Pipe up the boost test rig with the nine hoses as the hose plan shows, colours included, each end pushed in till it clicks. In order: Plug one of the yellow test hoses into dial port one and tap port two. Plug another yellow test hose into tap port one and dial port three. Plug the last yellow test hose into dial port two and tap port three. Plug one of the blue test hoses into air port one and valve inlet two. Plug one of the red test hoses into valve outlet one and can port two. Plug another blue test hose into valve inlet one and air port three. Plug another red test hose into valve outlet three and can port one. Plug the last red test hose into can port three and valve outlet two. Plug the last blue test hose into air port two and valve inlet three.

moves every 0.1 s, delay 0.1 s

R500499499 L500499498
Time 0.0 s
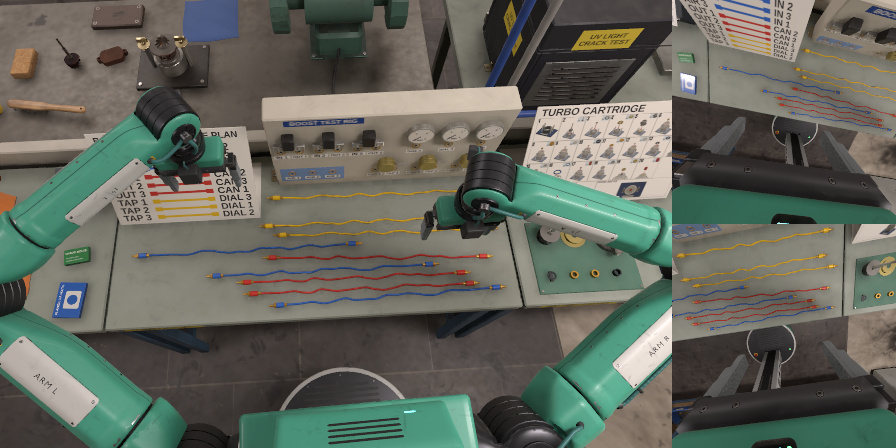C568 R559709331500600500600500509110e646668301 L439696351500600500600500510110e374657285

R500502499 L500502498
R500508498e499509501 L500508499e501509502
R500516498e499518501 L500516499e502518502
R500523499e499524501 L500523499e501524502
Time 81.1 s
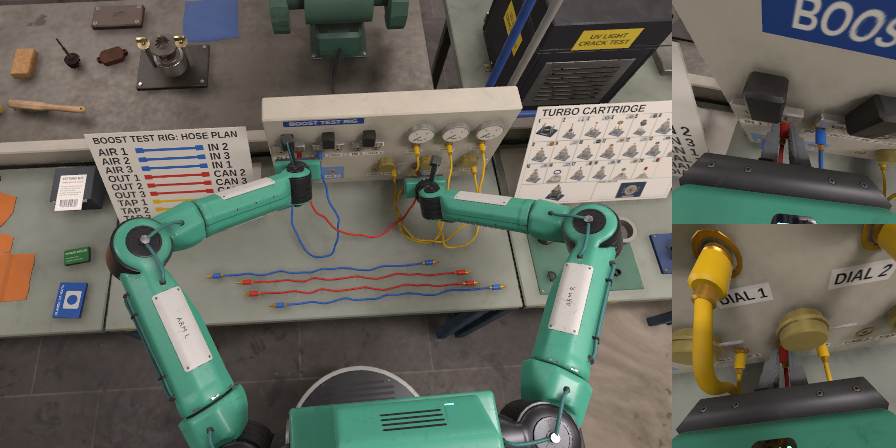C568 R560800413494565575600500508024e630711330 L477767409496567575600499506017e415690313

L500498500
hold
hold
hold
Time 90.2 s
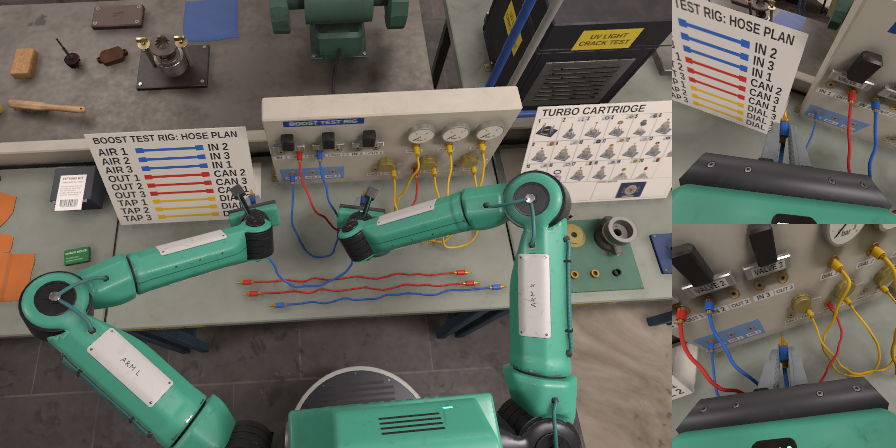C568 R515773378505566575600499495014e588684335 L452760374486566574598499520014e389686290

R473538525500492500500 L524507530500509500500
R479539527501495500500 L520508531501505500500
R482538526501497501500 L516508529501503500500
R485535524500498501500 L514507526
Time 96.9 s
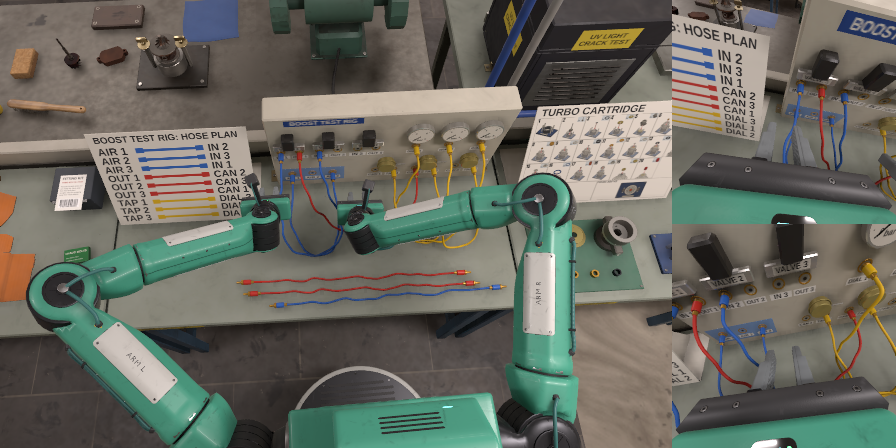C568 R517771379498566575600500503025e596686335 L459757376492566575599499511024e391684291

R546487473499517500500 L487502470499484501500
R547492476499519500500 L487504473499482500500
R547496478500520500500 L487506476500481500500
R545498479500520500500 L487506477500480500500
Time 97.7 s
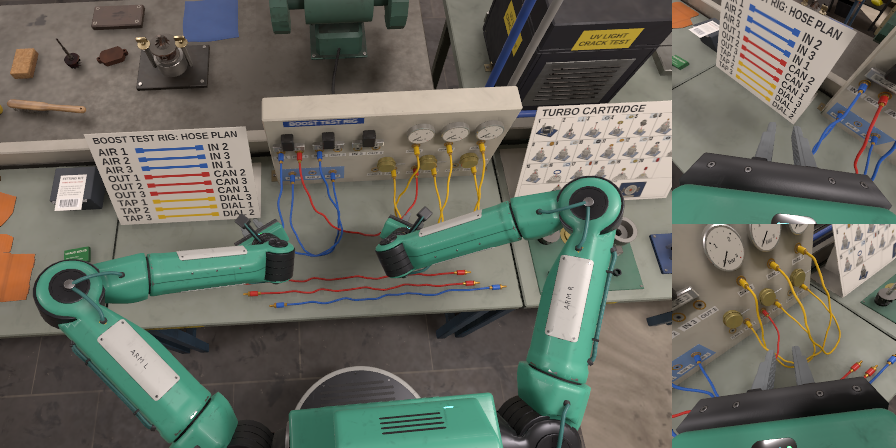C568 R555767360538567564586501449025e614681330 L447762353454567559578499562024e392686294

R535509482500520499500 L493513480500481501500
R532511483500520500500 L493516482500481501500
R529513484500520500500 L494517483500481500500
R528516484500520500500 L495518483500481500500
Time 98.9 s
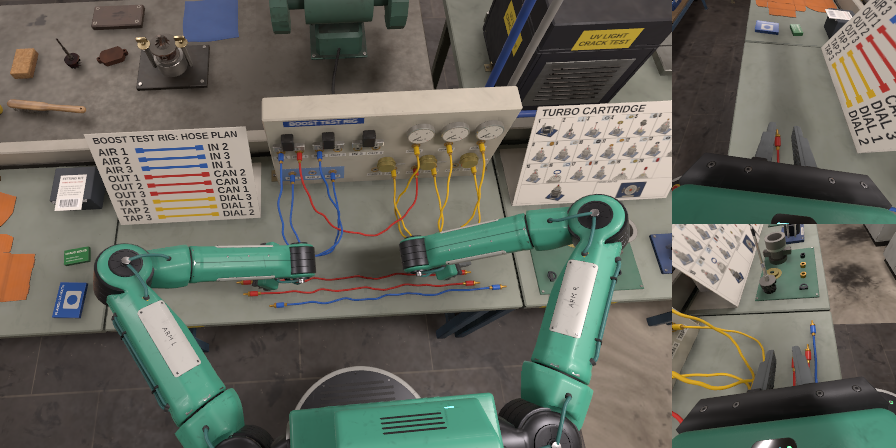C568 R589791342573567513518500402025e627703330 L439791333426567504506500600024e402709307

R511535497500512500500 L492535497500488500500
R505521499500507500500 L495522498500494500500
R501507499 L498507498501498500500
hold
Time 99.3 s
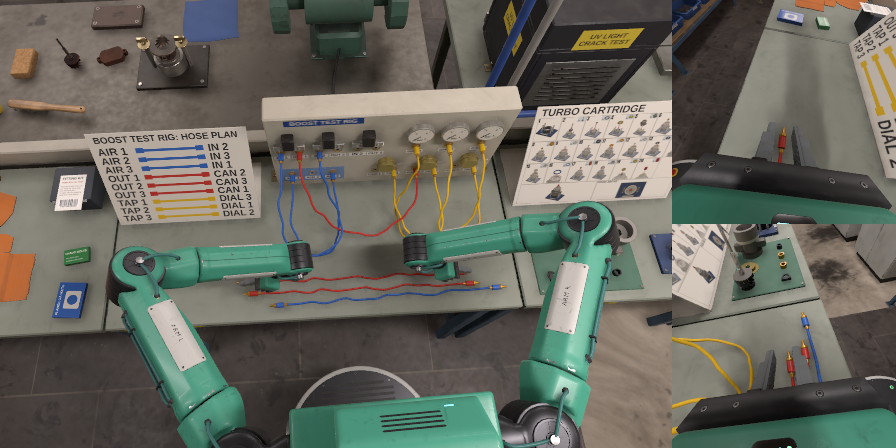C568 R592801342575566504505500400025e627710331 L437801332426567495494500600024e403716308

hold
hold
hold
L500499501
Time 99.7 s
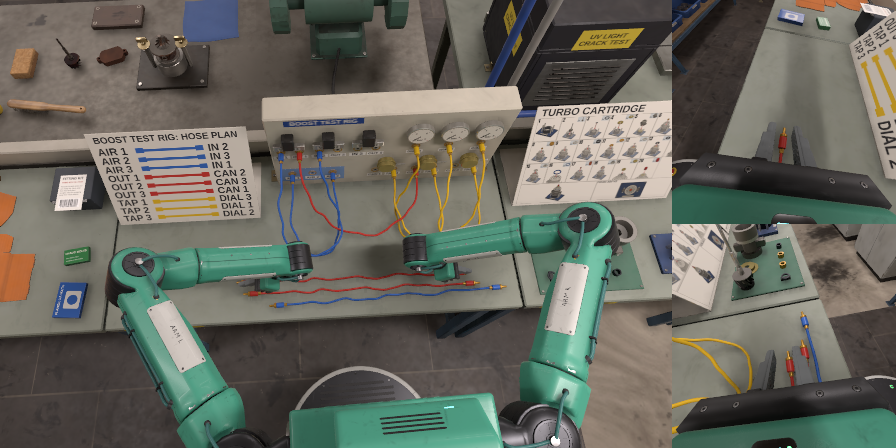C568 R592801341575566504506500400025e627710331 L437801332426567496494500600024e403716308

R499499499
hold
L500499499
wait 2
R499512498e494506503 L501511500
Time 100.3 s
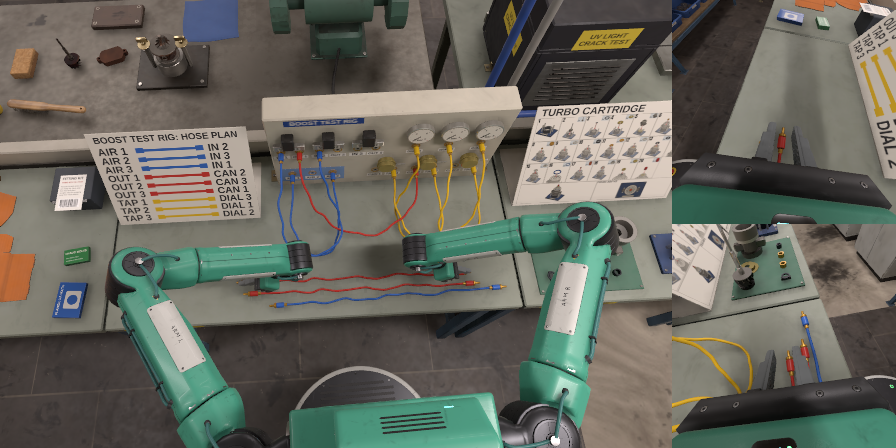C568 R592801341575566504506500400025e627710331 L437801332426567496494500600024e403716308

R499524496500501500500 L502523501
R499529496 L502528501
R500528497500501500500 L502526501
R500522498 L502521500
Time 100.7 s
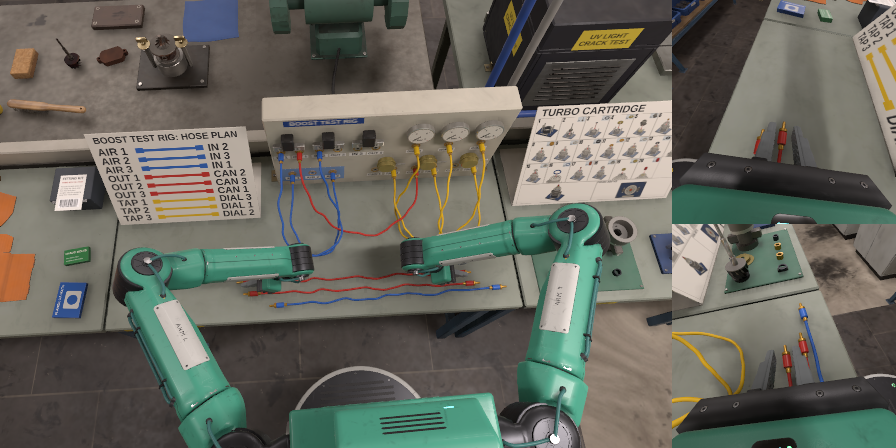C568 R592811341575566503505500400025e623717332 L438810333426567495494500600024e406722310

R500515499 L500515499
R500507498 L500508498
hold
hold
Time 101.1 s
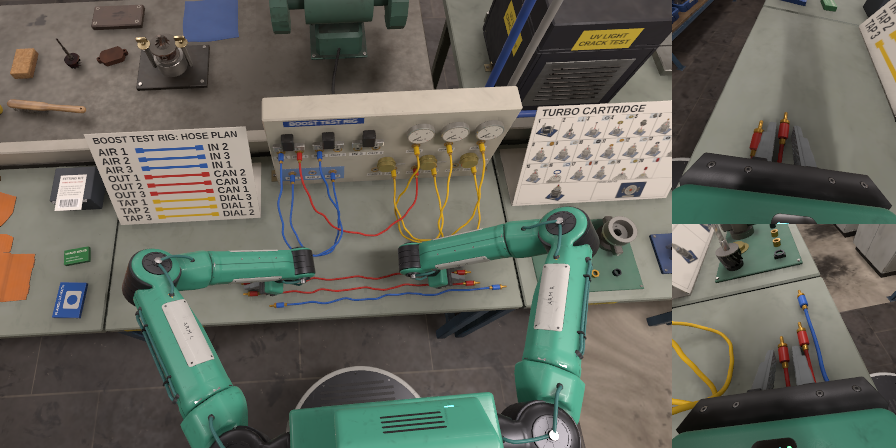C568 R592816340575566503504500400025e622720332 L438815333426567496494500600024e407725310

R500500500500500501476 L500500499500500500476
hold
hold
L500500499499500499500
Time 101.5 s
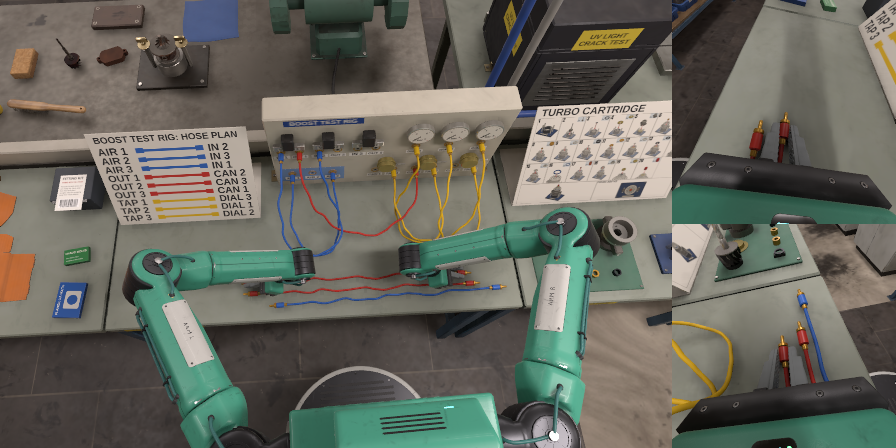C568 R591816340574567503504500400014e623720332 L438815333425566496494499600014e408725310

R501499499
hold
hold
hold
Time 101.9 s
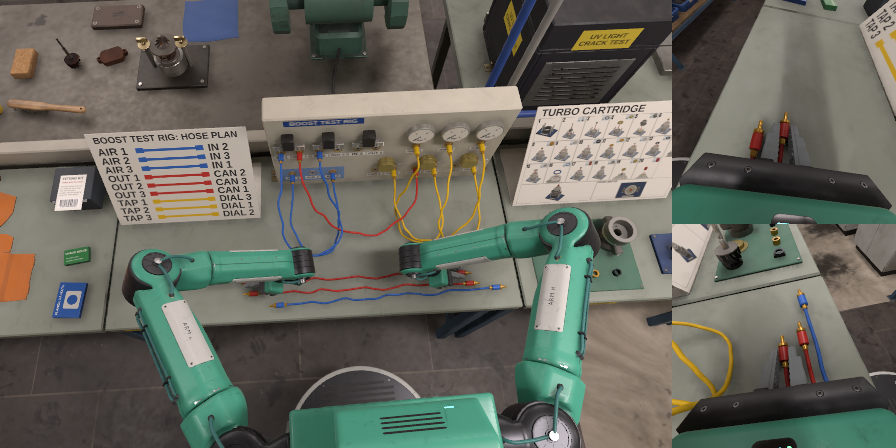C568 R592816340574567503504500400014e623720332 L438815333426567495494500600014e407725310

R496481499501497500500 L504483499501503499500
R491463499502493501500 L509465499502507499500
R488451500502490502500 L512452501502510498500
R488449502502488502500 L514449504502512498500
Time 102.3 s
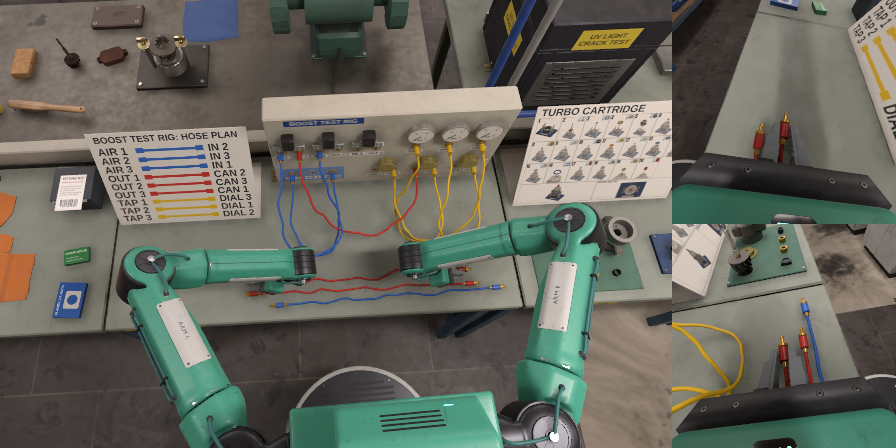C568 R589806341573568509511502401014e624715332 L440806334427568502501499600014e406721310

R490454509503485503500 L516453511503514497500
R491460516504483504500e508466493 L518459518504516497500
R492468521504482504500e509470492 L518467522504517497500
R493474523504482503500e510476492 L518472524504518497500
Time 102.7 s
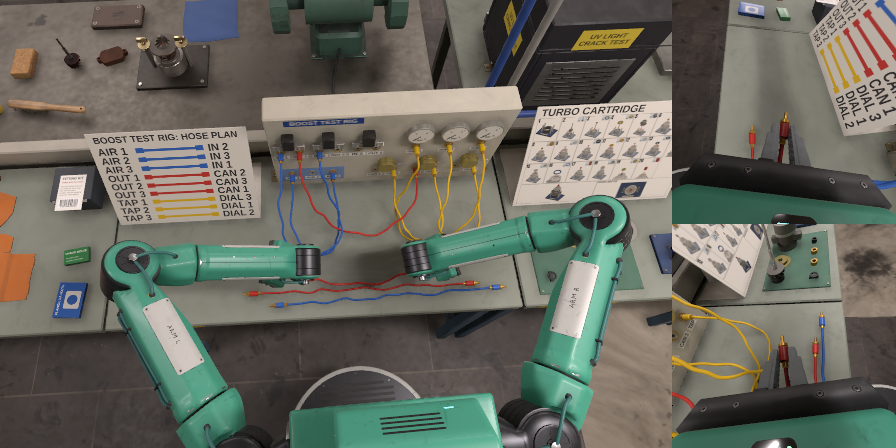C568 R585788346565571529533507406014e627700330 L447787339432571521523493597014e404708309

R494476524504482503500e511479491 L518474525504518497500
R494477523504482504500 L518475524504518496500
R493477523504481504500 L518475524505519496500
R493477523504481504500 L519475524505519496500
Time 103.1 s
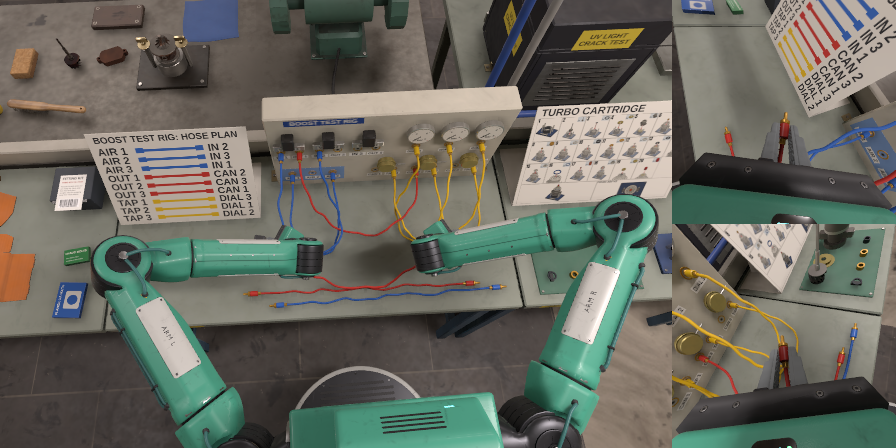C568 R582777358548571550559516421014e634689324 L456775352446572544550485585014e404697307

R492479522504481504500e526499484 L521476523504518496500
R491481521504481505500e528507484 L523478522504518496500e500486495
R490486520504481505500 L526481521505518497500
R488488518505481504500 L529483519505518497500
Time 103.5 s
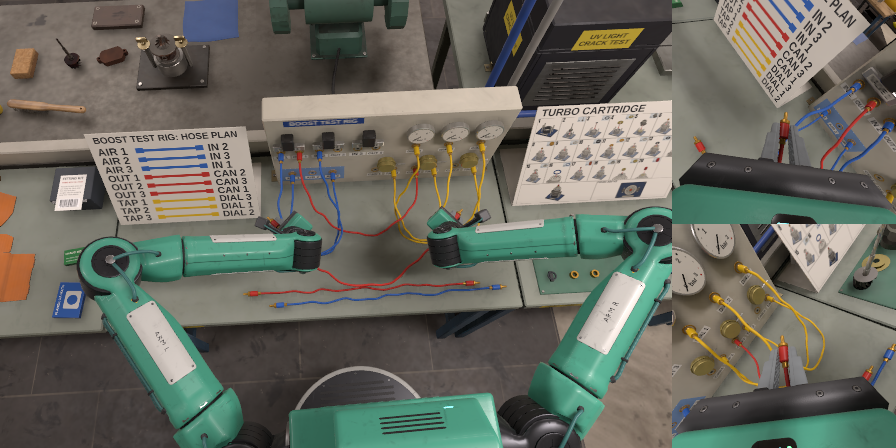C568 R578770366530571563576523438014e643688319 L464767360462571559568478570014e403692305

R486492516505481504500 L531486517504519496500
R484496514504482504500 L533488516504519496500
R483500513504482504500 L537491515504518496500
R481504511504481504500e513515494 L540494513504518496500
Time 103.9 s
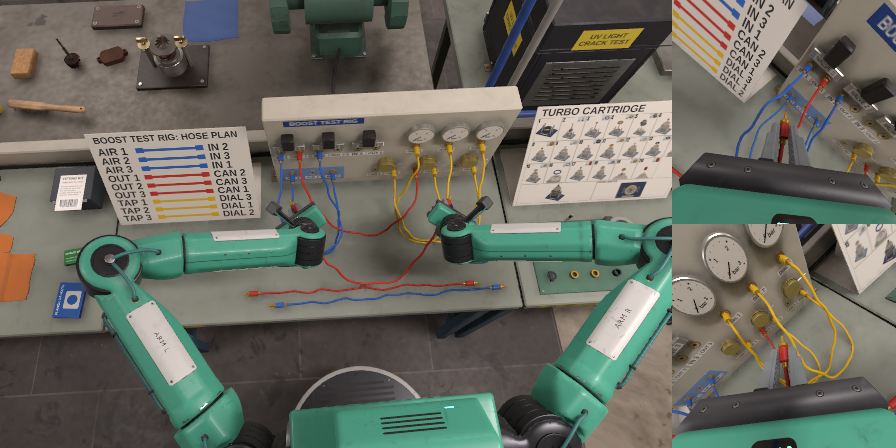C568 R572767373508568573588530463014e649689314 L478761368483568571583471548014e404690305

R481507511504481504500e513523495 L542495513504518496500
R478509512504481504500 L545496514504519496500
R473515514503483504500e500525505 L547498518504517496500e519506514
R467521517503485504500e491531513 L547501522504514496500e525507517
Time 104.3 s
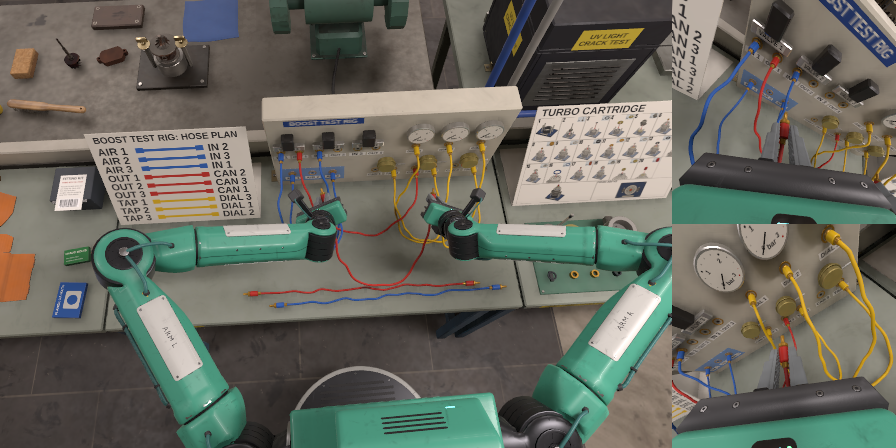C568 R563771379483563575592537490014e654696312 L497760375506564576590464523014e408691309

R463528520502489503500 L544504525503510497500
R461532521502493502500 L540506526502507498500
R461533521501496501500 L536507525501504499500
R461534520501498501500 L534508525501503499500
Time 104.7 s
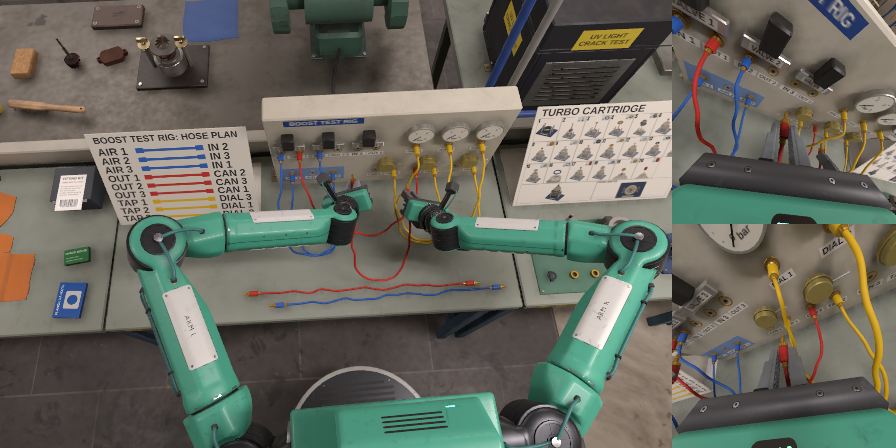C568 R546785389470561574592540505014e642711323 L517762387519561577592461509014e424696318

R462533520500499501500 L532508524
R467530519500499501500 L528507523500501500500
R476522517e469515514 L519505521500501500500e526506509
R486513515 L510504518e516505505
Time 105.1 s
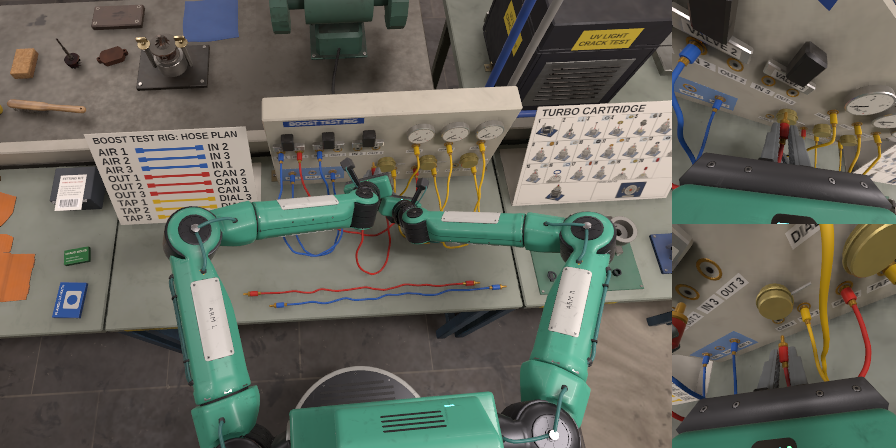C568 R533797397468560573591541507014e631719329 L528766397521561576592461506014e434699323

R493506515500500500500 L502503516e509506503
R496503514 L499502514e508507503
R499501509 L498500509e506503502
hold
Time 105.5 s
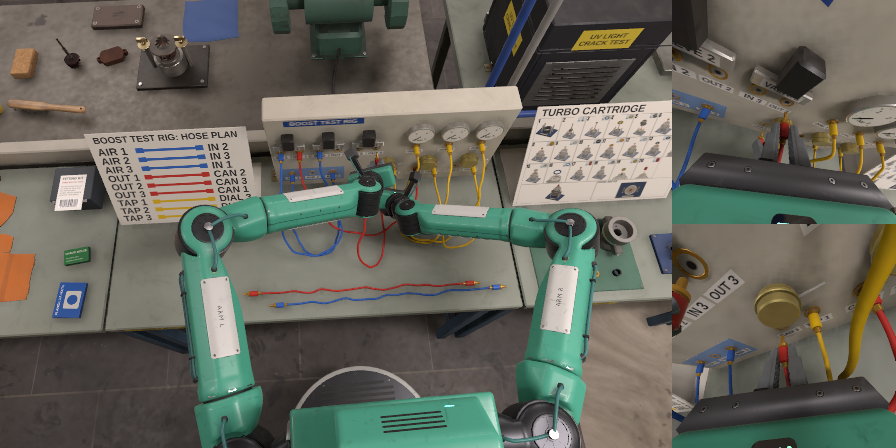C568 R531800403468560573591541507014e624721332 L530767404521561576592460506014e439701324

hold
R499498499
hold
hold
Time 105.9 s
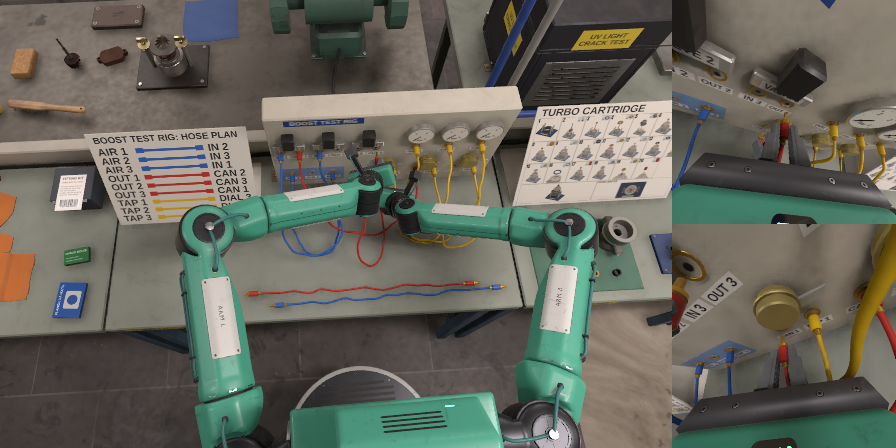C568 R531800404468560573591541507014e624721332 L530767404521561576592460506014e439700324

hold
R499499498 L499499498
hold
L499499498
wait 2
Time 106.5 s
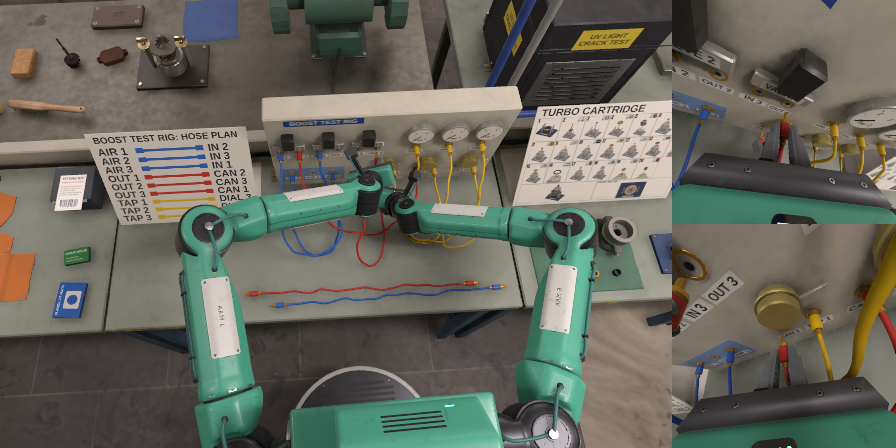C568 R530800404468560573591541507014e623721332 L529767404521561576592460506014e439700324

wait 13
R500499504499499500500 L499498503
R500498508497497500500 L499498508501501500500
R499498509 L499498510
R499498508 L499499508
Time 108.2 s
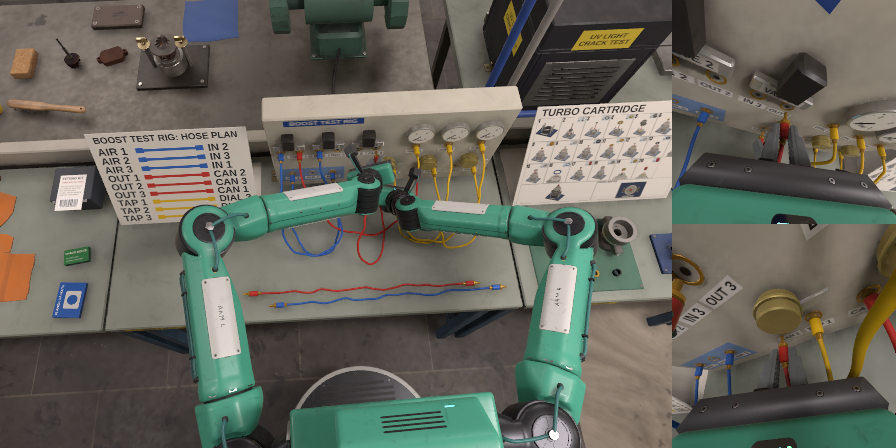C568 R531800406466561571591541507014e623719332 L529767406522561577592460506014e439701325

R499498507 L499499506
R500498507 L500499505
R499499507 L499499506
R499499508 L499499508
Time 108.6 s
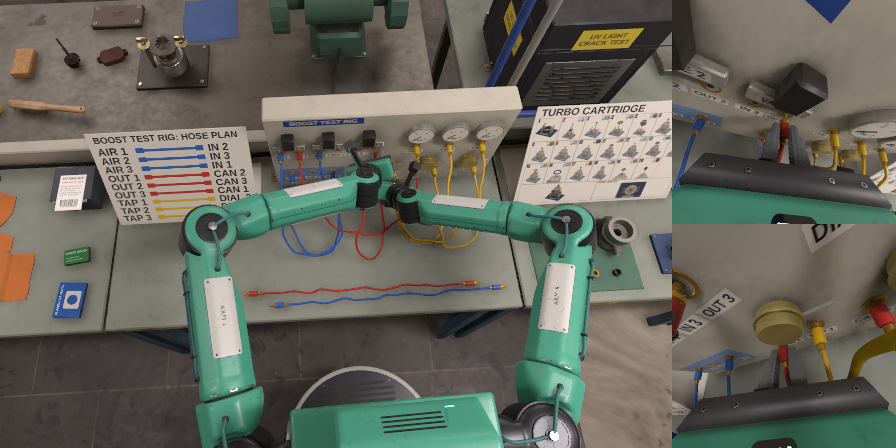C568 R531800409466562570591541508014e621718333 L529767409522561576592460505014e441701325

hold
R499499504 L499499504
hold
hold
hold
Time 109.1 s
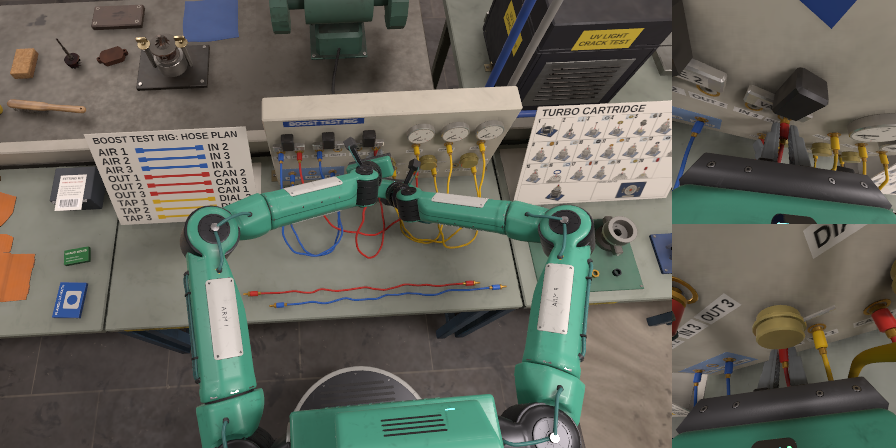C568 R530800410466562570591541508014e620718333 L529767410522561576592460505014e441701325

R499499507 L499499507
R498499510 L499499511
R498498513500500500500 L498499513500500499500
R498498515 L498498515
R498499513502500500500 L499499511502500500500
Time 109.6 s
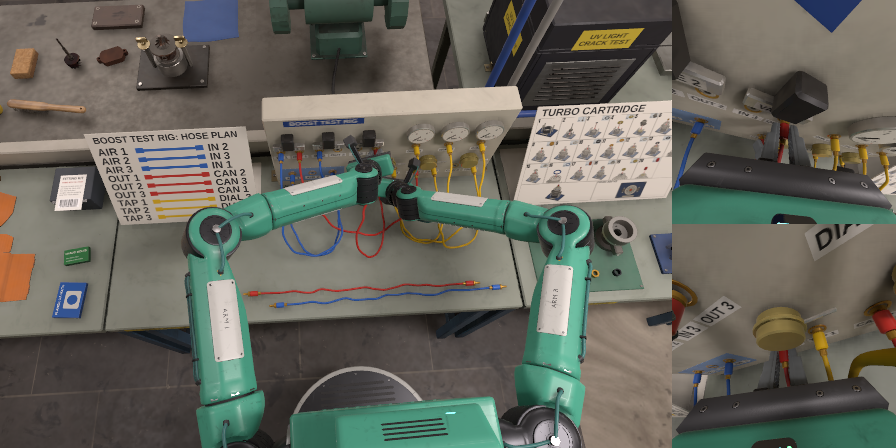C568 R530800411466563570591541507014e619718334 L529767412522562575592460506014e442702325

R499498510504501500500 L499499510504499500500
R499498505 L499499506
R499498501 L499499501
R499498498502500500500 L499499498502500500500
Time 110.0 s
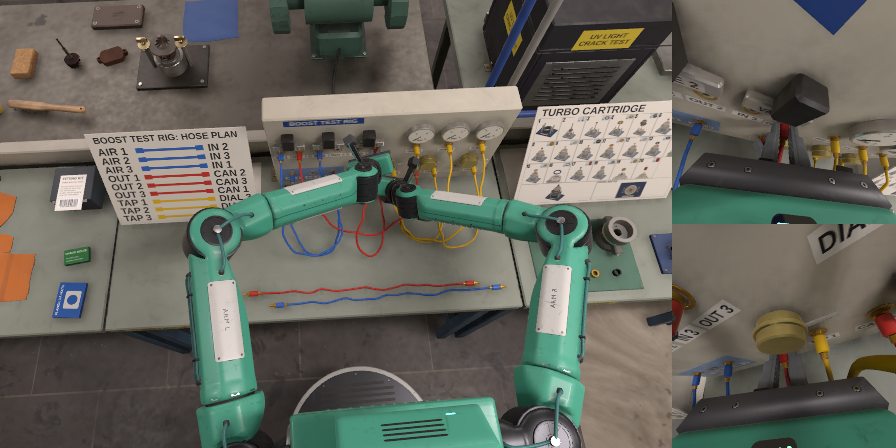C568 R530800411467563570591541507014e619718334 L529767412522561576592460505014e442702325

R499498497 L499498497501500500500
R499498497
hold
hold
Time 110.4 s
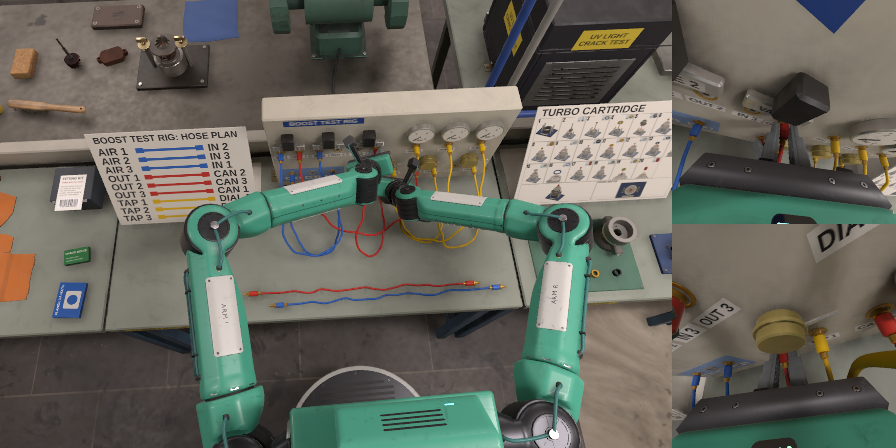C568 R530800411467562571591541507014e620719333 L529767412522560576592460505014e441702325

hold
R499498499 L499498499
R499498500500499500510 L499498500500500500510
R499498500500499500506 L499498500500500500506
L499499500
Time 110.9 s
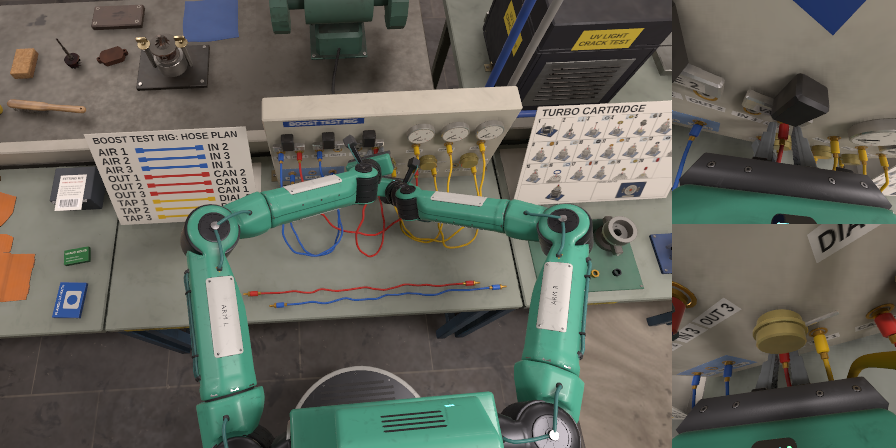C568 R530800411466562571591541508024e620719333 L529767412522561576592460505024e441702325

hold
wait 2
R500499499
hold
hold
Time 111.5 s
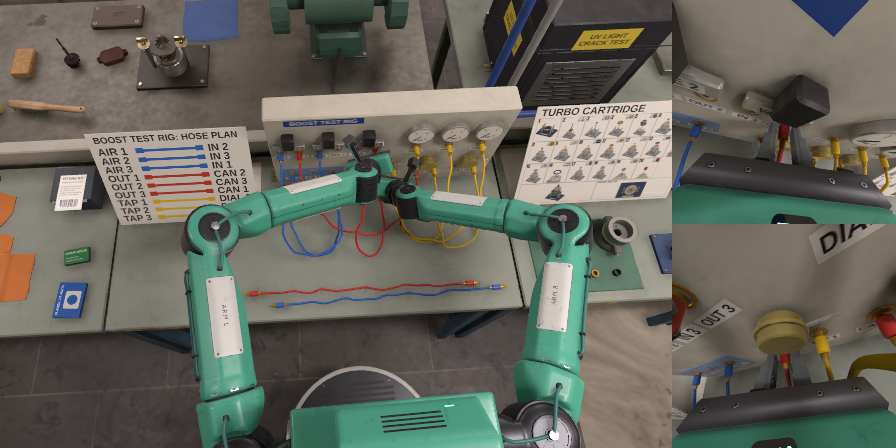C568 R530800411466562571591541508020e620719333 L529767412522561576592460505020e441702325

hold
R505490489 L496491488
R510481478500500500504 L491483476500500500504
R516473472500500499500e523479492 L485480469500500502500
R521471470500500497500e523474490 L480484466500500503500e488491496
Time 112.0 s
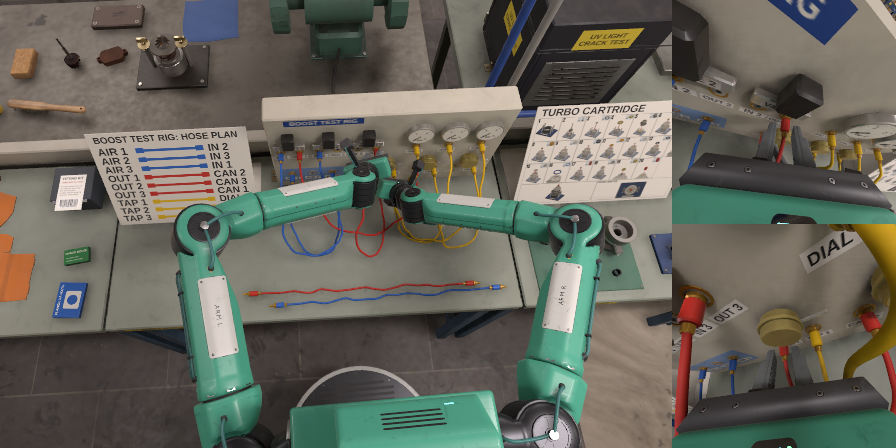C568 R533795406466562571591541508024e625716332 L526763406522561576592460505024e438699324

R526469469501500495500e525472487 L473489465500500504500e474482488
R529469468500501494500 L468493464499500505500
R531466467500501493500 L465493463499499506500
R532467466500501493500e533484477 L465494461499498506500
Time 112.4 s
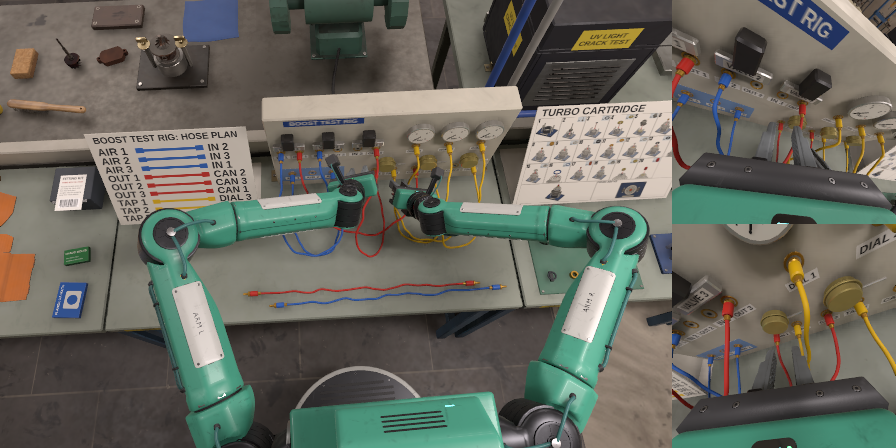C568 R545782393471564572594534507024e637704326 L515759391518562576594467505024e426691319

R533469465500504494500 L462495460498496506500
R534474464499508494500 L461496461498493506500
R532480465499512494500 L459500462497488506500
R530486467498516495500 L458503463497484505500e487492489
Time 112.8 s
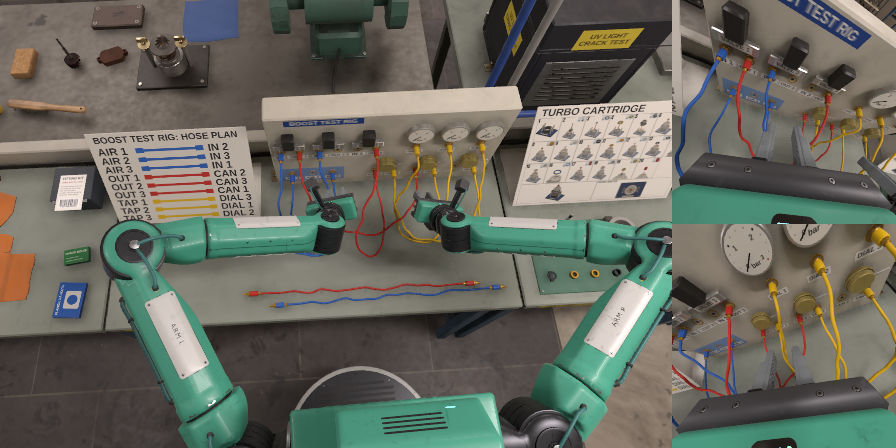C568 R559769379483566573597526500024e650697316 L499757375507565576596475513024e414686311

R527492471497519496500 L460504466497481504500
R526496473497520497500 L463505469497480503500
R524498474498520497500 L464506470497480502500
R523499474498520497500e493495505 L465507470497480502500
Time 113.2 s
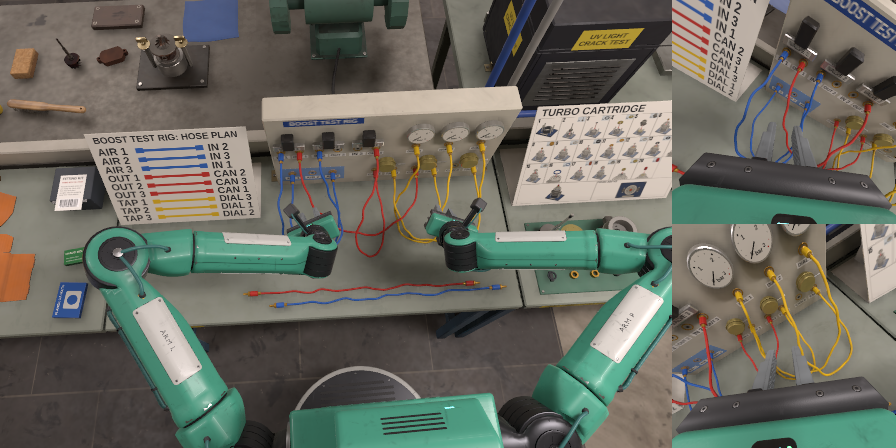C568 R572766365508569572593520470024e653695312 L481759359482568571589480542024e408684306

R521500474498520497500 L467508471497480503500
R520502474497520497500 L468510472497480503500
R519506476497520497500 L471512474497480503500
R517509477497520497500 L473514475498480503500
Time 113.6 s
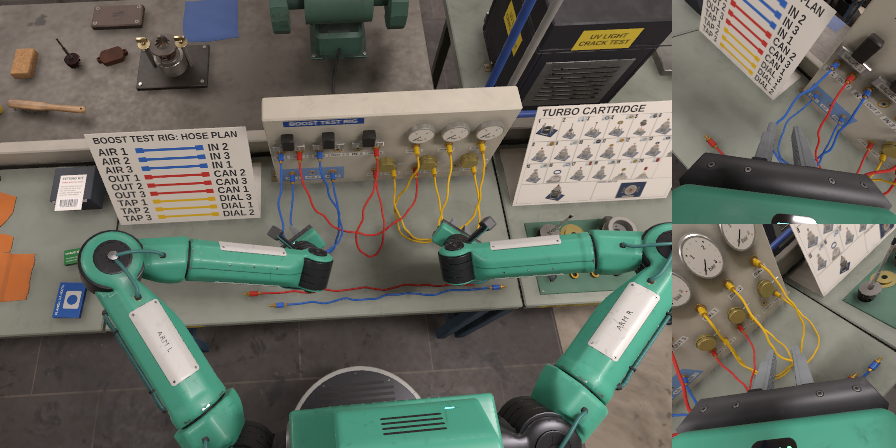C568 R580767356528570565584516447024e651694314 L469763349463570561576485563024e407685306

R515512478498520497500e482501514 L476516476498480503500e504510506
R513514479498520496500 L478518477497481503500
R512515479498520496500 L479519477497480503500
R511517480497520497500 L480520478497480502500
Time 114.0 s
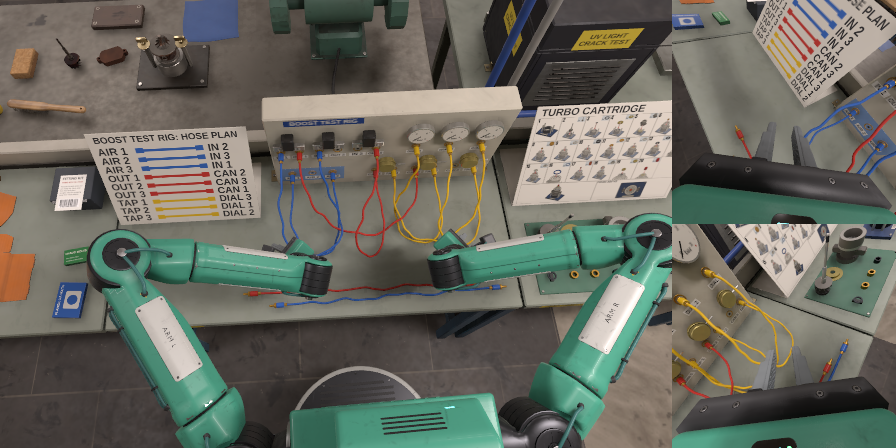C568 R587773346551570550563510423024e644697320 L458771339443570543552491585024e407691308

R511518480498520498500 L481520478497481502500
R510518480498520497500e486510511 L481520478497481502500
R510519480498520497500e481498512 L482521478498481503500
R510520481498519497500e483500510 L482524479498481503500
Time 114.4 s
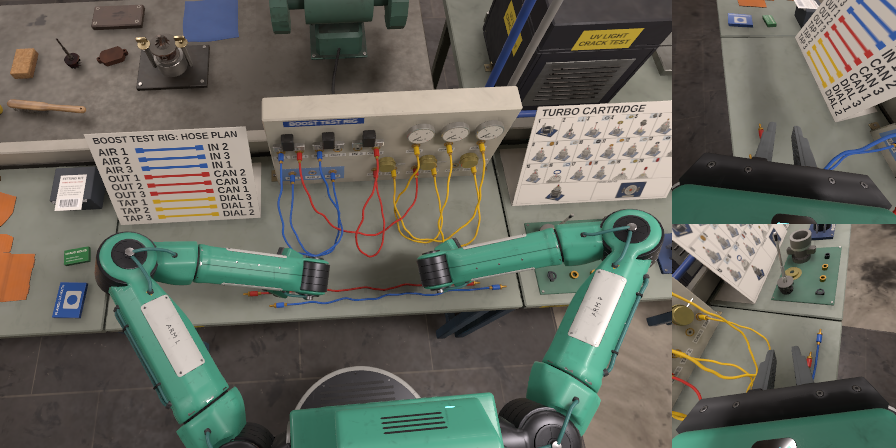C568 R591781338565569531538505408024e638701325 L450780330431569522527495596024e406699310

R511526484498519498500e492515506 L483530483498481502500
R512533487497519498500e495525505 L484535486497481502500
R512537493497516498500e496528504 L487537492498484502500
R510535497498512498500 L490535496499488501500
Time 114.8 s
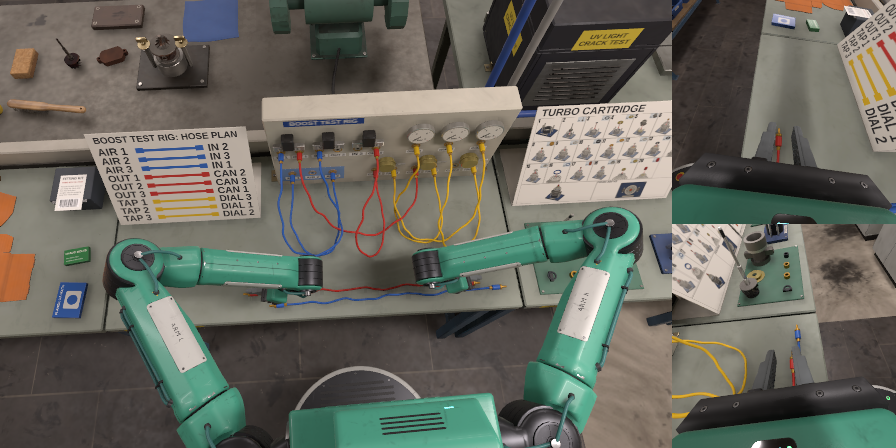C568 R596792334573568512515501401024e636706326 L444793324426567502503499600024e406708310

R506523499499507499500 L494523497499493500500
hold
hold
hold
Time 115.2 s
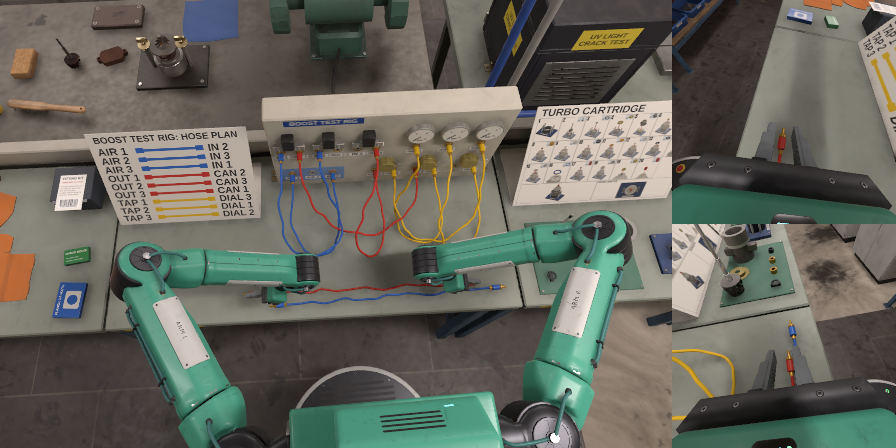C568 R598801333575567504506499400024e635713327 L442801324426567495494500600024e406715310

R500499499 L500499500
hold
L500500501
L501499500
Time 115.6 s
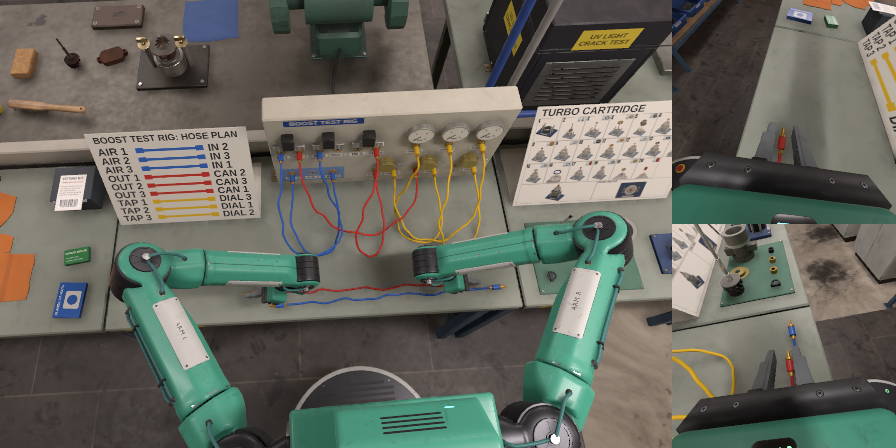C568 R598801334574567504506499400024e635713327 L442801324426567495494500600024e406715310

L501499500
R501500499
hold
R500499499
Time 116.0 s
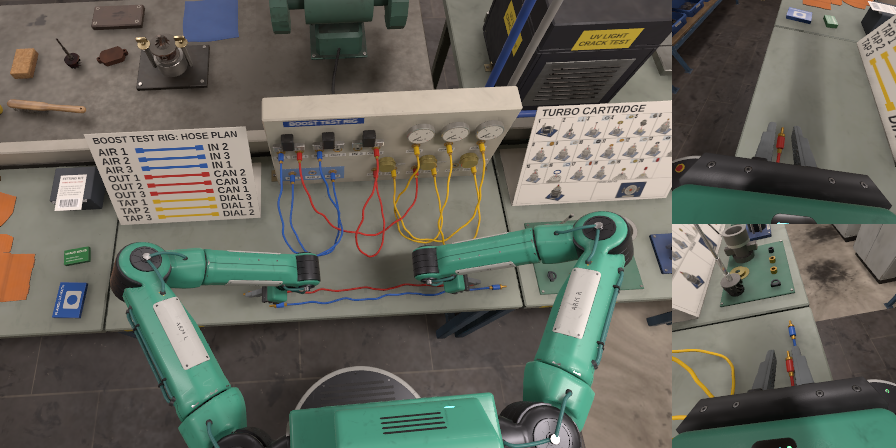C568 R598801333574567504506499400024e635713327 L442801325426567495494500600024e406715310

R499505499501497500500 L501505499
R498516499501492500500 L502515500
R499524498500491500500 L503523500
R499527498500492500500 L503525500
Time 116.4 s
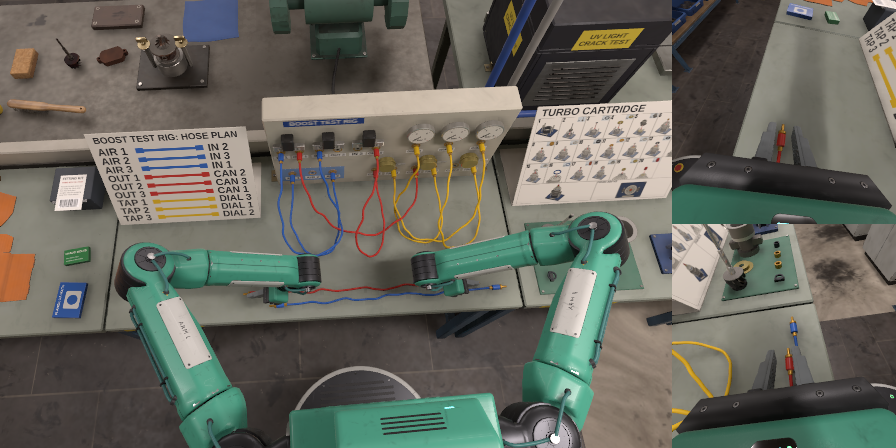C568 R597805333574567510513500401024e634715328 L443805325426567495494500600024e407717311

R499522500500495500500 L502521500
R499514503 L501513499
R500509504 L500508499
R500508502 L500508499
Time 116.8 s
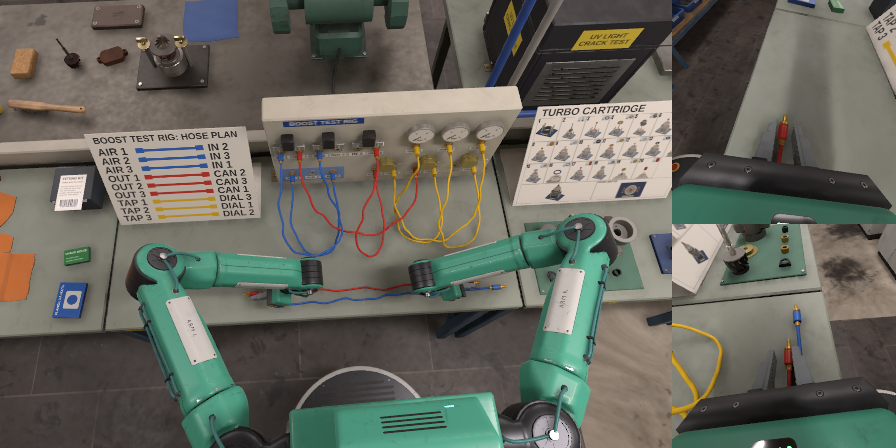C568 R597814334573567514519500402024e631720329 L444813325426567495494501600024e410722312

R500507500 L500508499
hold
hold
R500500500500499500477 L500500499500500500477
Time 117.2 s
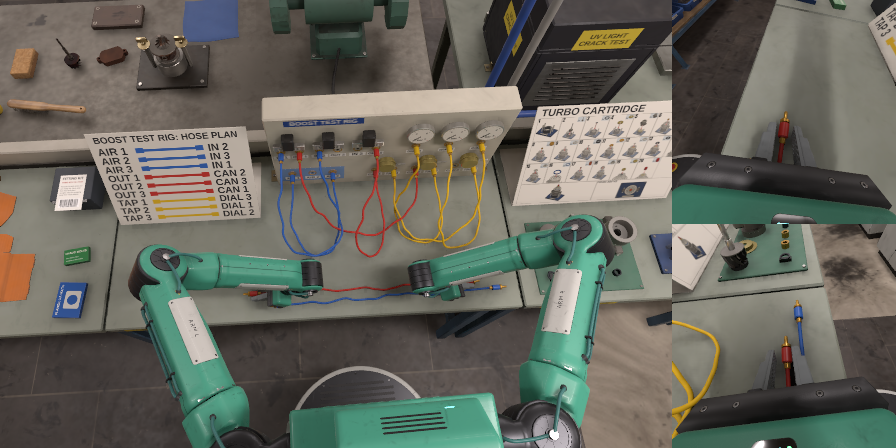C568 R597816335573567514519500402023e630722329 L444815325426567495494500600024e411724312

hold
hold
hold
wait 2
R496482499500497501500 L504483499500503500500
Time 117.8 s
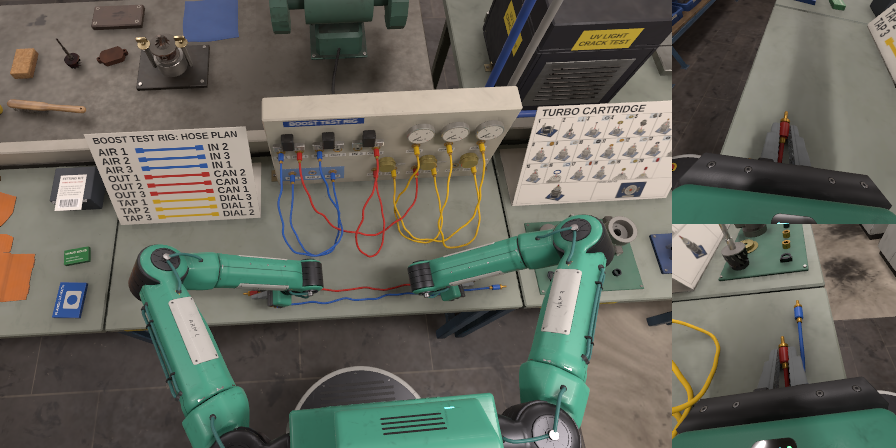C568 R597816335573566515520500402014e630722329 L444815325426567495494500600014e411724313

R492464499500494501500 L508465500500507500500
R490452500501491500500 L512453501500510500500
R490449502501489499500 L514450504500512500500
R493452510500487499500 L515452512500514500500
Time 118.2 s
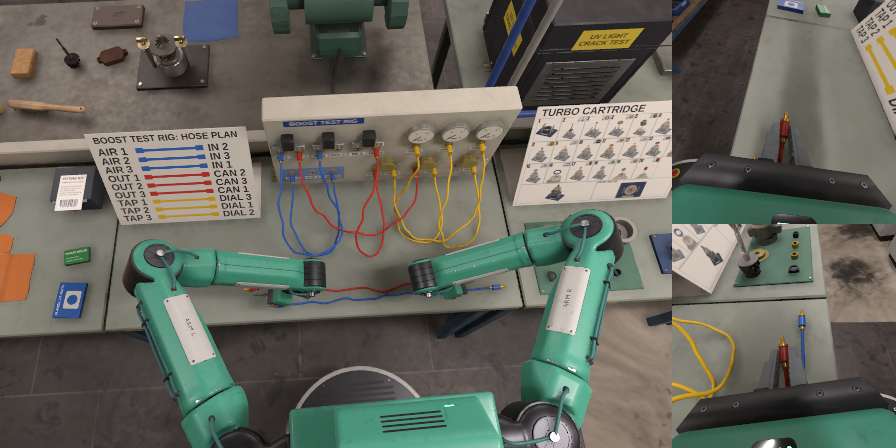C568 R594804335571567521528500404014e632714329 L447804326426567502503500600014e410717313

R498459518500485499500e507463494 L516458520500517500500e510465504
R502467524500483499500 L516466525500518501500e511470504
R504472527500482500500 L516471528500519500500e507474501
R505475527500483500500 L516474529500519500500
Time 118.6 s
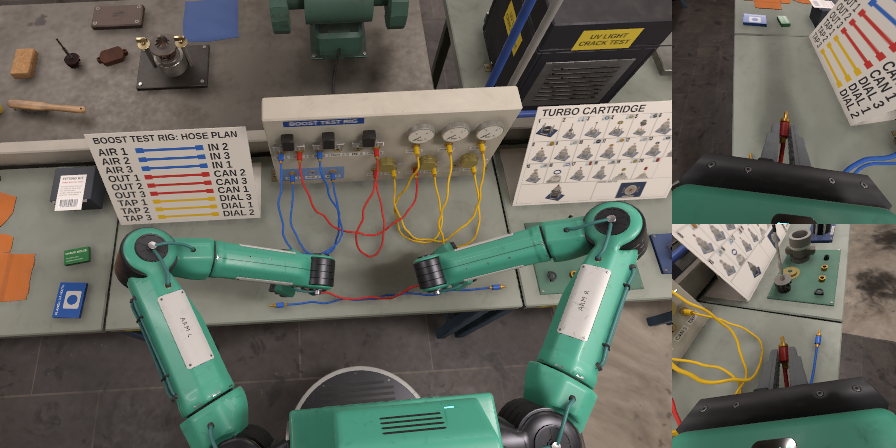C568 R593786342565566536548500412014e635699326 L453786333428567520527500596014e413703314

R504476527501483500500 L516473529501519500500
R503476527501482500500 L516474528501519500500
R503477527500482500500e528496479 L516474528501519500500
R503479525500482499500e532507478 L518476527500519500500
